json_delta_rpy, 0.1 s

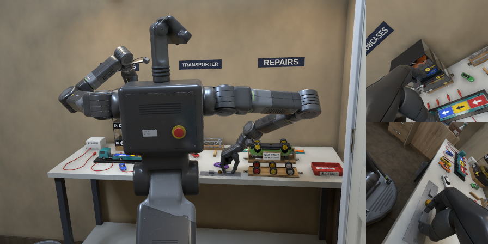R 278 -257 18, 0 3 -100, 13 99 3, 12, tips 15 29 124, 15 66 125, 6 45 62, -10 43 55, -22 42 51. L 475 194 365, 0 0 -100, -100 0 0, 96, tips 15 12 123, 21 -106 124, 4 -106 125, -13 -107 122, -28 -104 102. Base. Camera -1241 -144 669, 96 6 -26, 5 -100 -5

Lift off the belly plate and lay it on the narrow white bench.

{"right": {"grip": 0.16, "thumb": {"thumb_x": -0.3, "thumb_y": -2.1, "thumb_z": 0.2}, "index": {"index_x": -0.1, "index_y": 1.8, "index_z": 0.2}}}
